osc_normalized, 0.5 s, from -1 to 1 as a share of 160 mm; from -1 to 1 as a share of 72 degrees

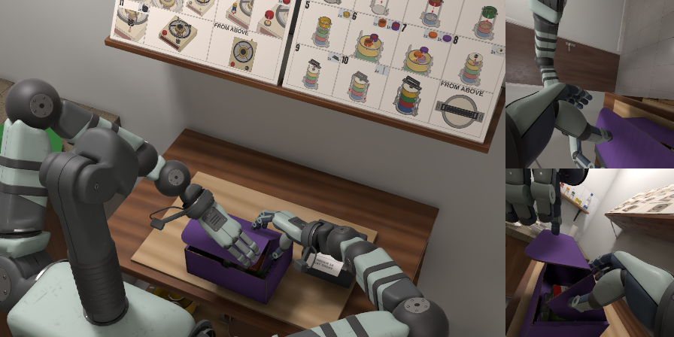R 473 -66 153, -13 57 -81, 45 76 46, 59, tips 13 3 105, 17 75 106, 3 74 105, -10 68 102. L 381 -51 209, 33 -29 -90, 42 90 -14, 64, tips 13 -1 105, 17 -78 105, 3 -78 105, -11 -78 102. Base. Camera -394 -485 1286, 64 33 -69, 45 -89 -1

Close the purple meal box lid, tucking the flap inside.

[-0.006, -0.013, 0.004, 0.000, 0.000, 0.000, -0.40, 0.000, 0.000, 0.000, 0.000, 0.000, 0.000, 0.000, 0.000, 0.000, 0.000, 0.000, 0.000, 0.007, 0.008, -0.079, 0.000, 0.001, -0.007, -0.60, 0.000, 0.000, 0.000, 0.000, 0.000, 0.000, 0.000, 0.000, 0.000, 0.000, 0.000, 0.000, 0.000, 0.000, 0.000]
